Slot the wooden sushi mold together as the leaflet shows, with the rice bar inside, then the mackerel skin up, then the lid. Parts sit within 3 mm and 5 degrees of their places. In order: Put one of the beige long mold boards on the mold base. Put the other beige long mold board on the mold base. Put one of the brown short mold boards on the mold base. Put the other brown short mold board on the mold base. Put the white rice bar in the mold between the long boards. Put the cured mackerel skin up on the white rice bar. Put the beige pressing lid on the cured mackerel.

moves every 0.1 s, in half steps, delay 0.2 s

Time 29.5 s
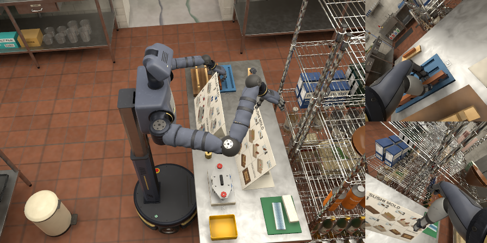C553 R594817512500600500600500503096t515488623i521606624m504606625r487607622l472604602e538801444 L549923665500600500400500495007t516465625i521443623m505444622r490460566l479461560e449865646

L488414519502512500500
L481426512502522502500
L474448500502530504500
L473470492503534506500
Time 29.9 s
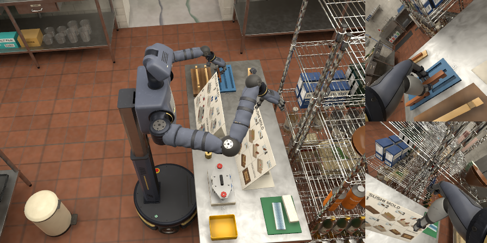C553 R594817512500600500600500503096t515488623i521606624m504606625r487607622l472604602e538801444 L547905668500600502400500504007t517465625i521443623m505444622r490460566l479461560e446856653

L473488488503536506500
L473496486500536504500
L471496487500536504500
L471496487502534504500
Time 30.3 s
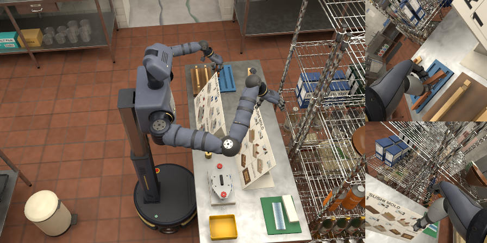C553 R594817512500600500600500503096t515488623i521606624m504606625r487607622l472604602e538801444 L542901667497600504404496527007t517465625i521443623m505444622r490460566l479461560e444852655

L470496485503534506500
L470496485503536506500
L473496486502536504500
L473496486502534504500
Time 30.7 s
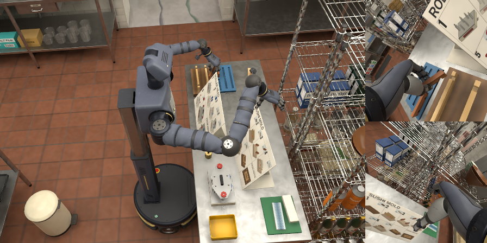C553 R594817512500600500600500503096t515488623i521606624m504606625r487607622l472604602e538801444 L535900664495600507414493551007t517465625i521443623m505444622r490460566l479461560e442849656

L470496485503534506500
L471496485503536506500
L471496487502536504500
L471496487502534504500
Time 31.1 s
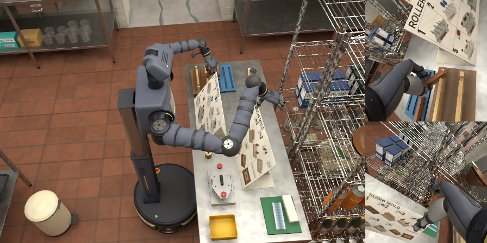C553 R594817512500600500600500503096t515488623i521606624m504606625r487607622l472604602e538801444 L528899660494599511434488574007t517465625i521443623m505444622r490460566l479461560e441847657

L471496485503534506500
L471496487503536506500
L473496486503536506500
L472496484502534504500
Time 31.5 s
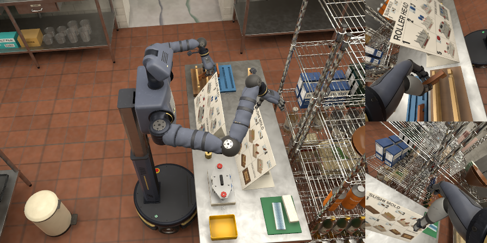C553 R594817512500600500600500503096t515488623i521606624m504606625r487607622l472604602e538801444 L522899658495599514453485587007t517465625i521443623m505444622r490460566l479461560e440845658

L471496485502534504500
L472498484503534506500
L478504484503534506500
L496522480502528504500e517484511
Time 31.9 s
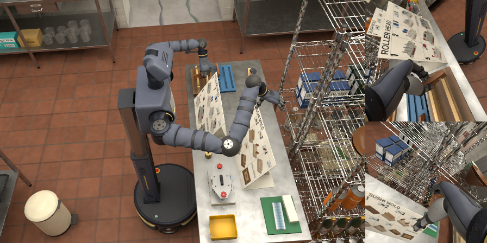C553 R594817512500600500600500503096t515488623i521606624m504606625r487607622l472604602e538801444 L516898654496598518482482597007t517465625i521443623m505444622r490460566l479461560e440842659

L514538477502520502500e531486511
L520538482500510502500
L519528490
L512514495
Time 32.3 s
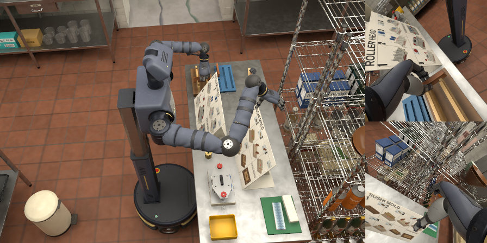C553 R594817512500600500600500503096t515488623i521606624m504606625r487607622l472604602e538801444 L516904650496598520497480598007t517465625i521443623m505444622r490460566l479461560e444840661

hold
hold
hold
hold
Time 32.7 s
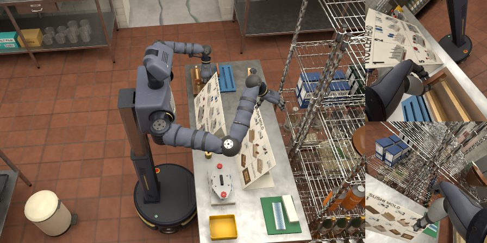C553 R594817512500600500600500503096t515488623i521606624m504606625r487607622l472604602e538801444 L518906649496598520498480598007t517465625i521443623m505444622r490460566l479461560e447840661

L500502500494502499500
L500504502488502499500
L498504504486502499500
L499504506486502501500
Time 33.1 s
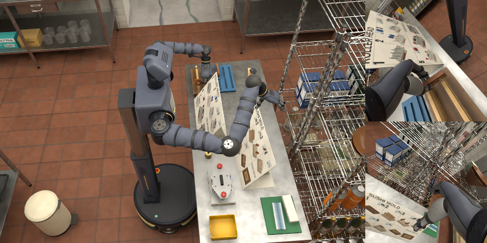C553 R594817512500600500600500503096t515488623i521606624m504606625r487607622l472604602e538801444 L518907649497599515498485599007t517465625i521443623m505444622r490460566l479461560e447841661

L499504508486500501500
L501504506486500499500
L500506504488502499500
L498508502
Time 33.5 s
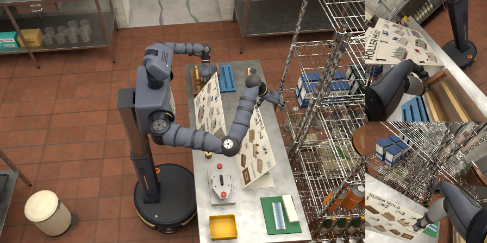C553 R594817512500600500600500503096t515488623i521606624m504606625r487607622l472604602e538801444 L518908650497600506499494600007t517465625i521443623m505444622r490460566l479461560e448843660

L498508502
L498506504
L500504502504500500500
L500504498508500501500
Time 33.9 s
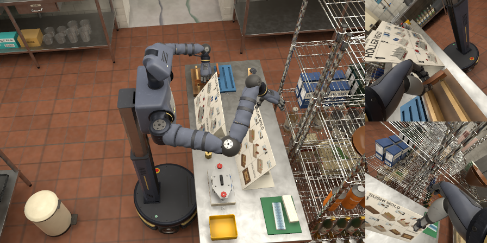C553 R594817512500600500600500503096t515488623i521606624m504606625r487607622l472604602e538801444 L518909651497600502500498600007t517465625i521443623m505444622r490460566l479461560e449844660

L502506496512500501500
L501506492514500501500
L501508492512500501500
L499510494508500501500
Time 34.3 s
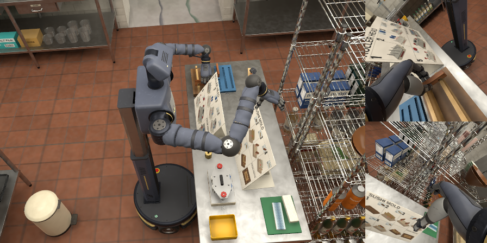C553 R594817512500600500600500503096t515488623i521606624m504606625r487607622l472604602e538801444 L518911651497600508500492600007t517465625i521443623m505444622r490460566l479461560e449844660

L500512496506500499500
L500512496506500499500
L500510498
L502510498
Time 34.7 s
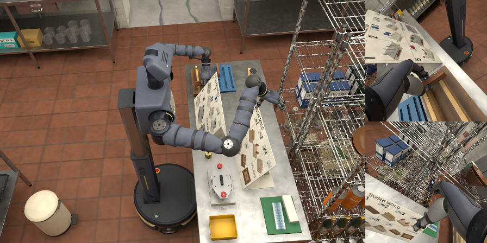C553 R594817512500600500600500503096t515488623i521606624m504606625r487607622l472604602e538801444 L518913650496599515500485599007t517465626i521444623m505444622r490460566l479461560e449844660

L502510498
L504506498
L504502500
L502502500
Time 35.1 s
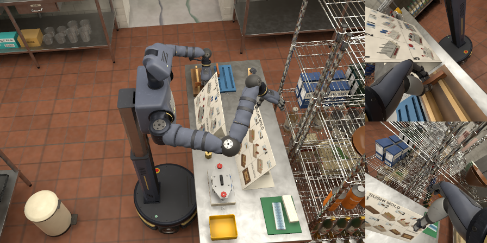C553 R594817512500600500600500503096t515488623i521606624m504606625r487607622l472604602e538801444 L519915650496599516500484599006t517466626i521444623m505445622r490460566l479461560e449845659

L502502498
L500502498502498500500
L498504498
L498508500500500500500
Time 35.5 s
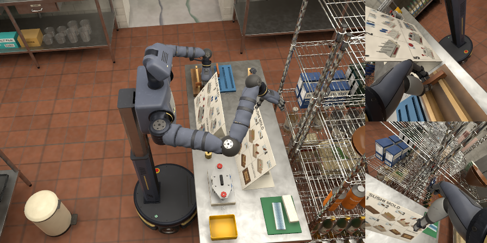C553 R594817512500600500600500503096t515488623i521606624m504606625r487607622l472604602e538801444 L519916650496599516500484599006t517466626i521444623m505445622r490460566l479461560e450845659

L498512500
L498512498
L500510498
L500510498
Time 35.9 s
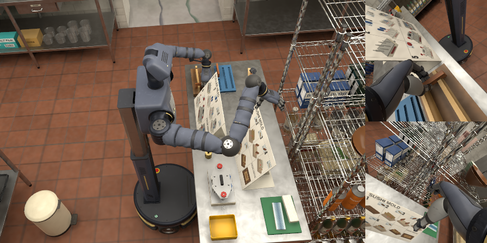C553 R594817512500600500600500503096t515488623i521606624m504606625r487607622l472604602e538801444 L519918650496599516500483599006t517466626i521444623m505445621r490460566l479461560e450846659

L500510498
L500512500
L500512500
hold
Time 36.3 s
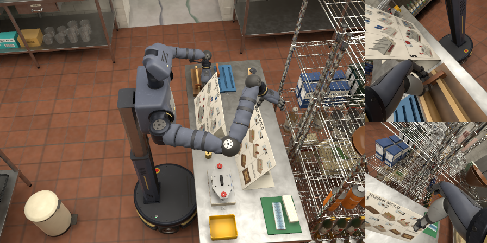C553 R594817512500600500600500503096t515488623i521606624m504606625r487607622l472604602e538801444 L519920650496599516500484599006t517466626i521444623m505445621r490460566l479461560e450847658

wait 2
Lt501489497i500504499m499504499
Lt500499500i500501500m500501500
L500498500t500501500i500499500m500499500
L500496500t500502500i500498500m501497500
Lt500503500i500496500m500496500
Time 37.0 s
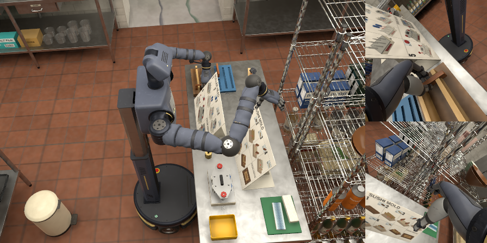C553 R594817512500600500600500503096t515488623i521606624m504606625r487607622l472604602e538801444 L519921650496599516500484599009t517467626i522443624m505444622r490460566l479461560e450848658

L500494500t500509499i500492501m500492501
L500484500t499507499i501492501m500493502
L500468500t499503499i502496501m501495502
L505448508500492500500t499499499i502499501m501498502
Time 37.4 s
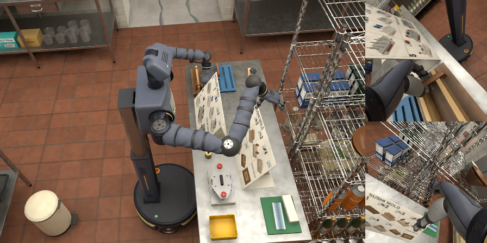C553 R594817512500600500600500503096t515488623i521606624m504606625r487607622l472604602e538801444 L519919650496599516500484599021t517473626i522437624m505438623r490460566l479461560e450847658

L510436517498484498500m501499501e491464517
L514450527498474498500i500499500m500499501
L521472534498466498500
L524490538498462496500
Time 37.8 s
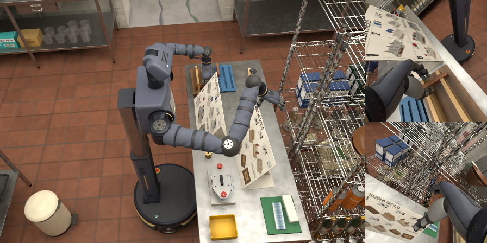C553 R594817512500600500600500503096t515488623i521606624m504606625r487607622l472604602e538801444 L520908652496599516491484598025t516474624i524434625m506434625r490460566l479461560e448841661

L526498540498462496500
L524500540498462496500
L524500538500464496500
L523502536500464496500
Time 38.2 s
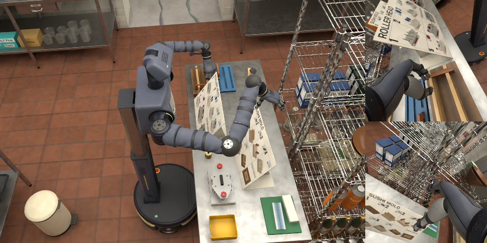C553 R594817512500600500600500503096t515488623i521606624m504606625r487607622l472604602e538801444 L526906661494599512464487592025t516474624i523433625m506434625r490460566l479461560e448843660

L524500538497462494500
L524502538498462496500
L524502538500464496500
L524500538500464496500
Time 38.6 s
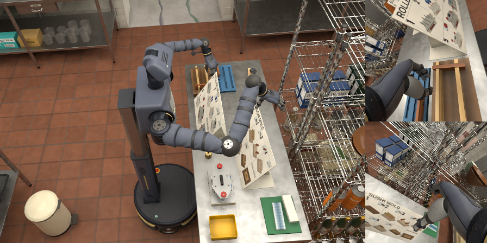C553 R594817512500600500600500503096t515488623i521606624m504606625r487607622l472604602e538801444 L530906668494599509442490580025t516474624i523433625m506434625r490460566l479461560e448844660

L524500538498462496500
L523502538498462496500
L522502538500464496500
L524500538500464496500
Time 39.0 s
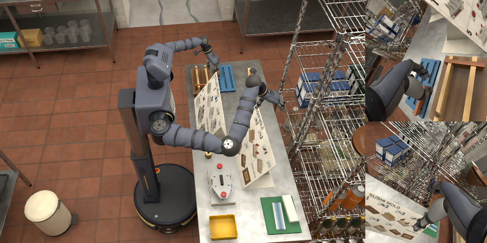C553 R594817512500600500600500503096t515488623i521606624m504606625r487607622l472604602e538801444 L535906676495600506421492561025t516474624i523433625m506434625r490460566l479461560e450846659

L524500538499464494500
L524502538499462494500e508498501
L524502538500462496500
L521504536498464496500
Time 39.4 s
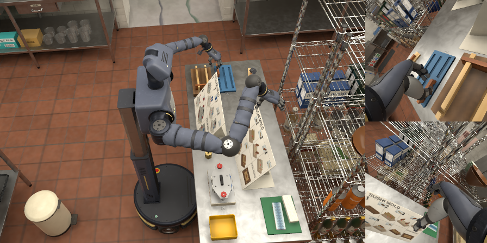C553 R594817512500600500600500503096t515488623i521606624m504606625r487607622l472604602e538801444 L540907685497600503407496537025t516474624i523433625m506434625r490460566l479461560e452848659

L521510534498466496500
L521526532500468496500
L517540529500472496500
L510542517500482498500
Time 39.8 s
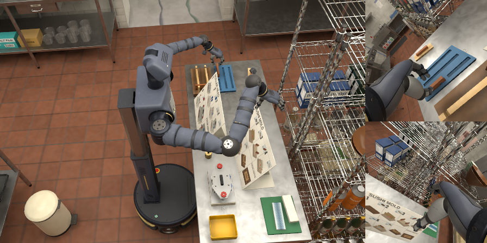C553 R594817512500600500600500503096t515488623i521606624m504606625r487607622l472604602e538801444 L546909694499600500400499507025t516474624i523433625m506434625r490460566l479461560e456849658

L505534508500492500500
L502520500
hold
hold
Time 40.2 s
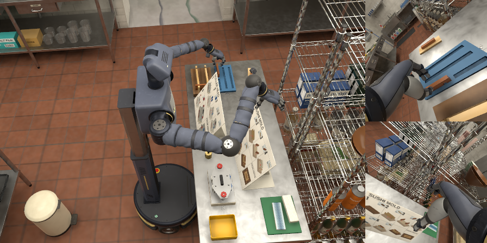C553 R594817512500600500600500503096t515488623i521606624m504606625r487607622l472604602e538801444 L548916697500600500400500496025t516474624i523433625m506434625r490460566l479461560e459852656

L498500500
L500502500t499497500i500503500m500502500
L498514502t500495499i500502500m500503499r500500499
L498526502t500498500i500502500m500502500r500499500
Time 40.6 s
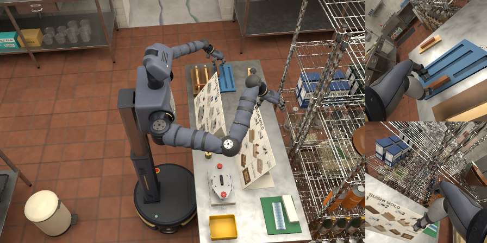C553 R594817512500600500600500503096t515488623i521606624m504606625r487607622l472604602e538801444 L548917697500600500400500496025t516474624i523433625m506434625r490460566l479461560e460853656

L498534502t500494499i500502499m500503499r500500499l500500499
L500534500t500500501i500501500m500500501r500500501l500499500
L500530500t500496499i500502500m500502499r500500499l500500499
L500526500t500503501i500499501m500499501r500500501l500500501
